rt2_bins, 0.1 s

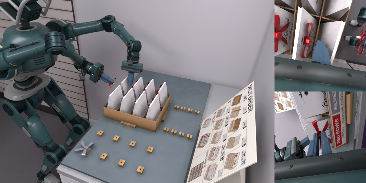R 465 88 136, 92 -1 -38, -38 0 -92, 7. L 568 127 128, 0 -26 -96, -100 0 0, 0. Base. Camera 1002 -841 778, -31 77 -55, 92 38 1

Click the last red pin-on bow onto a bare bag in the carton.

0 132 136 127 129 118 128 239 128 128 128 128 128 128 255 128 128 128
